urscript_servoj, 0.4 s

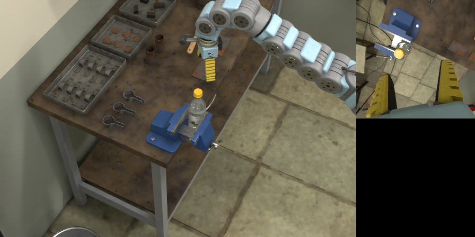R joints 22 36 -20 4 14 -40 147, 776 118 300, 1 1 -100, 84 -54 0, 92. Torso joints 282. Base. Camera -53 1082 1656, 43 -43 -79, -71 -71 0
servoj([0.3896, 0.6339, -0.3536, 0.0694, 0.2508, -0.6945, 2.5613])
rq_move(0)
set_torso([0.282])
set_base([0.000, 0.000, 0.0000])

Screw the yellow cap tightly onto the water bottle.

servoj([0.3919, 0.6398, -0.3432, 0.0618, 0.2469, -0.6921, 2.5398])
rq_move(2)
set_base([0.000, 0.000, 0.0002])
